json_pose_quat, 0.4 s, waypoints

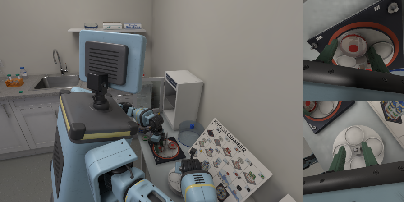R 394 -238 115, 36 45 -81, 76 -65 -2, 37. L 422 27 37, 8 -14 -99, 82 57 -1, 70. Base. Camera -72 -628 850, 47 74 -49, 85 -53 2
{"right": {"position": [0.394, -0.238, 0.115], "rotation": [0.136, -0.866, -0.397, -0.272], "gripper": 0.037}, "left": {"position": [0.422, 0.027, 0.037], "rotation": [0.068, 0.464, 0.882, -0.041], "gripper": 0.070}, "base": [0.000, 0.000, 0.000]}

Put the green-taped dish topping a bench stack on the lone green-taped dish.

{"left": {"position": [0.421, 0.032, 0.053], "rotation": [0.068, 0.461, 0.884, -0.040]}}
